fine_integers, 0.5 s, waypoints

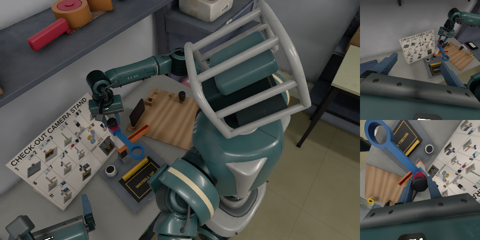R 473 110 301, 1 1 -100, 59 81 1, 36. L 209 432 538, 80 -34 -50, -46 -88 -14, 110. Base. Camera -97 400 1039, 39 -49 -78, -79 -62 -1
47261,10995,30104,9773,29773,200,3563,20933,43215,53787,25189,-7213,15071,11000,0,0,0

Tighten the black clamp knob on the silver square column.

47272,10992,30100,23879,20315,224,2463,20927,43200,53771,25190,-7214,15076,11000,-6,-10,0
